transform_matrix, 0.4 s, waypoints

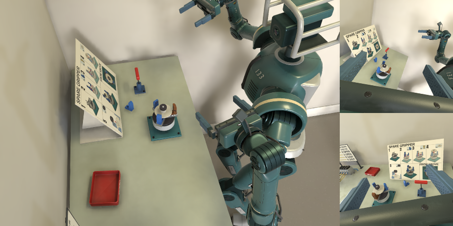R 420 -214 1269, 72 65 -24, 66 -75 -2, 110. L 258 354 1362, 58 -79 -22, -79 -60 7, 110. Base. Camera 282 916 2006, 13 -62 -77, -98 -19 -1
right matrix: 0.188 0.665 0.723 0.420 0.148 -0.747 0.648 -0.214 0.971 -0.015 -0.239 1.269; gripper: 0.110
left matrix: 0.187 -0.794 0.578 0.258 -0.134 -0.604 -0.786 0.354 0.973 0.070 -0.219 1.362; gripper: 0.110
base: 0.000 0.000 0.000

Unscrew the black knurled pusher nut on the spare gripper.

right matrix: 0.186 0.665 0.724 0.418 0.147 -0.747 0.648 -0.215 0.972 -0.014 -0.237 1.269
left matrix: 0.186 -0.794 0.579 0.257 -0.134 -0.604 -0.785 0.354 0.973 0.068 -0.219 1.362
base: 0.039 0.007 0.007
